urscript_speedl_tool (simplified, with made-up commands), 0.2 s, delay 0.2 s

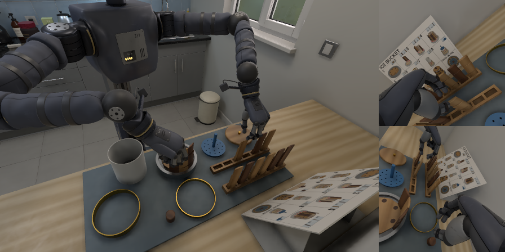R -36 429 323, 0 100 0, 100 0 -8, 18, tips 15 31 125, 24 63 126, 7 63 125, -10 40 66, -21 39 60. L 241 460 478, 0 100 0, -40 0 92, 18, tips 15 -31 125, 24 -63 126, 6 -64 126, -10 -41 66, -21 -39 60. Base. Camera 1530, 3 67 74, 100 -5 0

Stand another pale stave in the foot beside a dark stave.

right: speedl(in_tool([0.000, 0.000, 0.000, 0.00, 0.00, 0.00]), a=5)
right: rq_move(208)
right: set_thumb([0.000, 0.000, 0.000])
right: set_index([0.000, 0.000, 0.000])
right: set_middle([0.000, 0.000, 0.000])
right: set_ring([0.000, 0.000, 0.000])
right: set_little([0.000, 0.000, 0.000])
left: speedl(in_tool([-0.002, 0.000, 0.004, -0.01, 0.00, -0.03]), a=5)
left: rq_move(207)
left: set_thumb([0.000, 0.000, 0.000])
left: set_index([0.000, 0.000, 0.000])
left: set_middle([0.000, 0.000, 0.000])
left: set_ring([0.000, 0.000, 0.000])
left: set_little([0.000, 0.000, 0.000])
set_base([0.000, 0.000, 0.00])
